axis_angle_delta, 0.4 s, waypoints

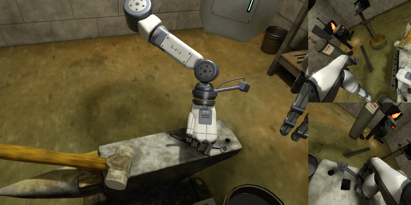R 452 76 -3, -1 0 -100, 91 42 -1, 1, tips 18 34 107, 19 54 108, 6 45 63, -10 42 56, -22 42 51. L 495 200 273, 0 0 -100, -100 0 0, 96, tips 15 12 123, 24 -105 124, 6 -106 125, -10 -41 66, -22 -39 60. Camera 850 93 539, -64 -29 -71, -47 88 6

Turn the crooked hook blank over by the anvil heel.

right position: 0.1 0.0 2.1; rotation: 0.30 -0.92 -0.25 0.1; gripper: 0.0; thumb: 0.0 0.6 -0.4; index: 0.2 -0.9 -0.6; middle: 0.0 0.0 0.0; ring: -0.1 0.1 -0.1; little: 0.0 0.0 0.0
left thumb: 0.0 0.0 0.0; index: -0.1 0.0 0.0; middle: 0.0 0.0 0.0; little: 0.0 0.0 0.0
